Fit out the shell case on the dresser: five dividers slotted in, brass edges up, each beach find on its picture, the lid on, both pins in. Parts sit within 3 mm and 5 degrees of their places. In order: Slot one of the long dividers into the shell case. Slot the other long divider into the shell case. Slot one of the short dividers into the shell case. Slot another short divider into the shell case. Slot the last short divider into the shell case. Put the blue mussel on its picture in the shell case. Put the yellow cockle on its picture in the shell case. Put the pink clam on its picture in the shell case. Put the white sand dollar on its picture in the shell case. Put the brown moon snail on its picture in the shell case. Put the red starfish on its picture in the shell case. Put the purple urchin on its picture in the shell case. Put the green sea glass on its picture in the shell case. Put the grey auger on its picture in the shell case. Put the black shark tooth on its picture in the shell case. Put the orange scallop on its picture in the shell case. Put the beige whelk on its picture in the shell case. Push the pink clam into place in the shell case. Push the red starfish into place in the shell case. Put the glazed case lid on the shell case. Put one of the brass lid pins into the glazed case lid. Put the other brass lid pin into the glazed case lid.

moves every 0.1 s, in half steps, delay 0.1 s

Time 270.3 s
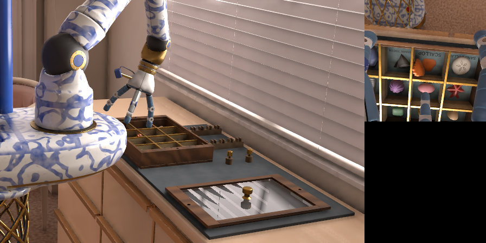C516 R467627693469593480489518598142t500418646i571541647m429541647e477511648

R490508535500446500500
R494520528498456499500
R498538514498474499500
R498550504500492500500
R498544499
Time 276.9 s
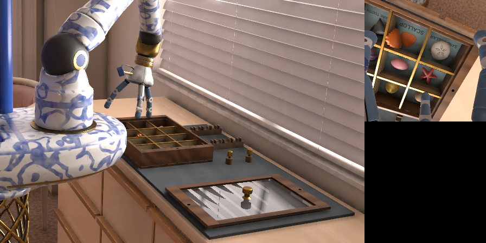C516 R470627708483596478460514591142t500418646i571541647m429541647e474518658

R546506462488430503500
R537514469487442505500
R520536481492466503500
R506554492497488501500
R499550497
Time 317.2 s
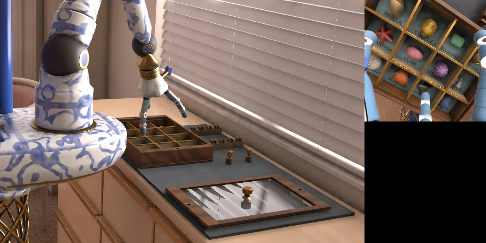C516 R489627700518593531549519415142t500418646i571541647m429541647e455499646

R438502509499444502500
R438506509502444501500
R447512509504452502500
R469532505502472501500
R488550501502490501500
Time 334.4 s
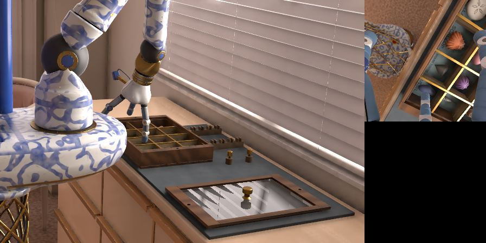C516 R467627676470593520587518546142t500418646i571541647m429541647e483500621

hold
hold
hold
R504500491501488498500
R507498481501470494500
R511498468498450490500
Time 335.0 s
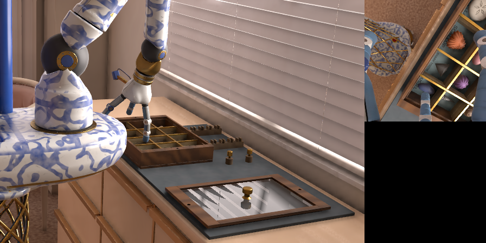C516 R467627675469593518584517552142t500418646i571541647m429541647e483500620

R514500456497434488500
R517500449496424489500e502498492
R517500444495420491500e506502492
R517500444495418496500
R516500446493418501500
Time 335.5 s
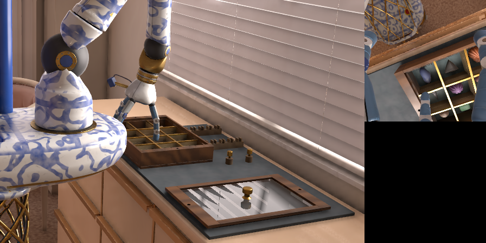C516 R472627661473596497535512593142t500418646i571541647m429541647e483499618

R516500446491418505500
R518500447492420507500
R517504450491428509500
R513512458490438511500
R507532475494462508500
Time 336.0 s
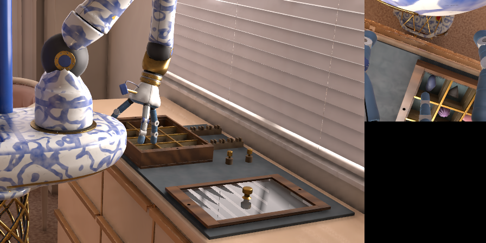C516 R477628646478594473464517592142t500418646i571541647m429541647e487502616

R502552492
R498548499
R498532499
R495516502
R493506506
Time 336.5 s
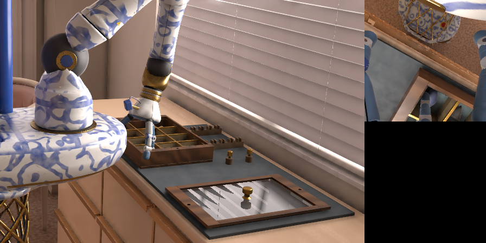C516 R477638644478593469454518587142t500418646i571541647m429541647e495510622

hold
R497496501
R500490500
R501480498
R501466498
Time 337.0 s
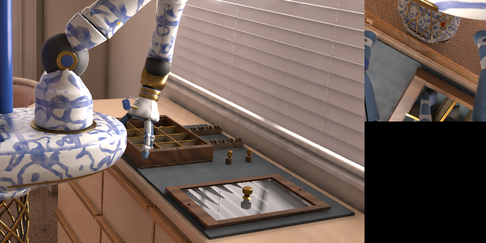C516 R476637645479593469454518587142t500418646i571541647m429541647e494510623

R500456500
R500458500
R499468502
R499482502
hold
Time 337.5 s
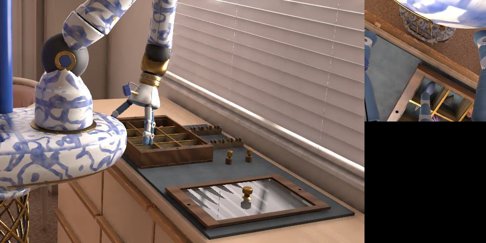C516 R476627645479593470454518587142t500418646i571541647m429541647e488503618

hold
hold
R506500511504500495500
R513500524510500493500
R519500535516498490500e497496496
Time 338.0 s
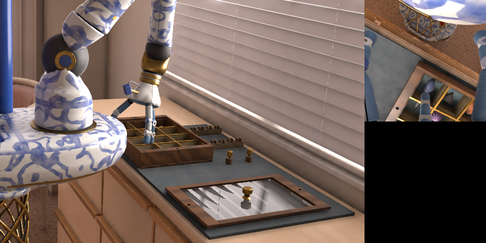C516 R477627647481594472454517587142t500418646i571541647m429541647e488502617

R524502544519500487500e495494497
R525502547519500487500
R524502549520500485500
R524502549522500486500
R523502546522500486500
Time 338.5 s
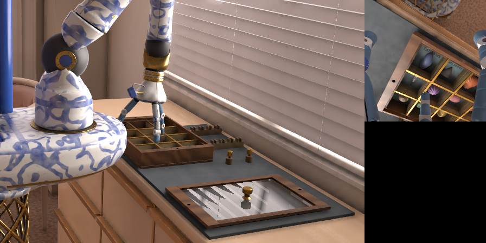C516 R484628660492599488455507589142t500418646i571541647m429541647e486501618

R519502535517500488500
R512500526512500493500
R507500514
hold
R500500500501500498500
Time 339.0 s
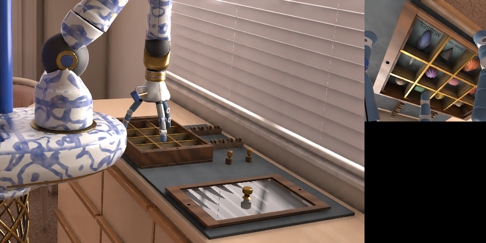C516 R488629667499600499455500589142t500418646i571541647m429541647e484500620

hold
hold
R496498503501514503500
R491498509504532506500
R484498515506550511500
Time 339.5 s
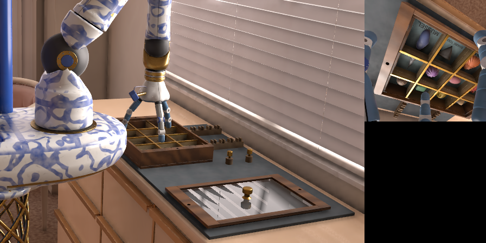C516 R487628668498600501462499593142t500418646i571541647m429541647e483500620

R478498518506566516500
R475498521504578520500
R471498524502582523500
R471498524500582524500
R471498524497582525500
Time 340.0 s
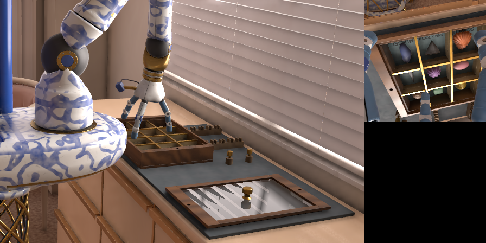C516 R480628674485598509530495595142t500418646i571541647m429541647e484500621

R471498524494580528500
R472498522493578530500
R476506518494566526500
R481518513494550522500
R489536508497528512500
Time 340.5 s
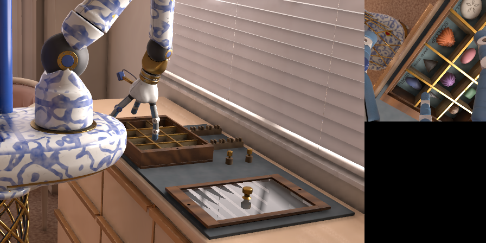C516 R472628680471594519583515553142t500418646i571541647m429541647e486502622

R496548503
R498542499
R499530497
R499514493
R498504490500500500500
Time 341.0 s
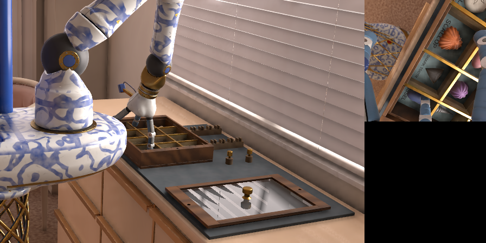C516 R471638681469593520587518546142t500418646i571541647m429541647e492509627

hold
R499498497
R500490500
R501480503
R501466503
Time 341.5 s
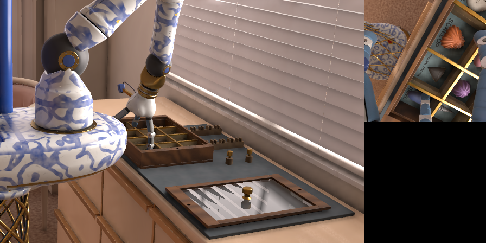C516 R471637680469593520587518546142t500418646i571541647m429541647e492509626

R500454500
R499456497e482476472
R498468499
R500482500
hold
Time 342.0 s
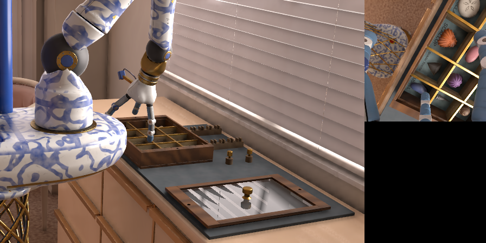C516 R471627679470593520587518546142t500418646i571541647m429541647e487502621

hold
hold
R504500491500486496500
R509500480501468489500
R515498467500446485500
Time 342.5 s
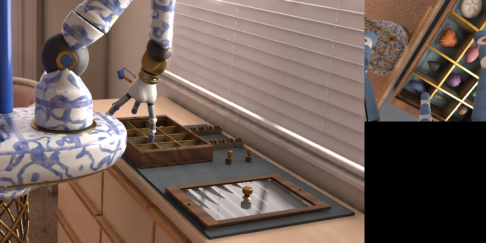C516 R471627678470594518583516553142t500418646i571541647m429541647e486502620

R520498457500428482500
R523500451498416481500
R523500447496412485500
R524498445493410488500
R524500445491408491500
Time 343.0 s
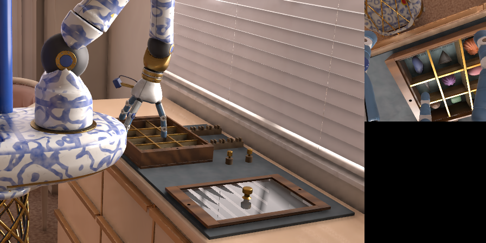C516 R477627665479598499529507595142t500418646i571541647m429541647e485500618

R523500447489408495500
R524500445487408500500
R524500445485410504500
R524500445483410508500e520514494
R521502450482418511500e524518496
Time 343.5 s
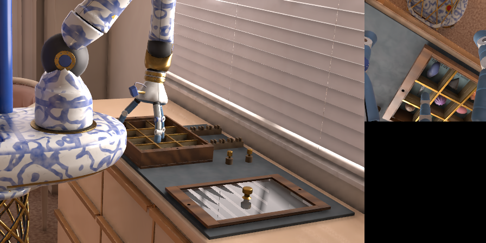C516 R485627649491597476446516583142t500418646i571541647m429541647e486501617

R518510457483432512500
R510532474488458507500
R502552490495484502500
R501550498
R497534501
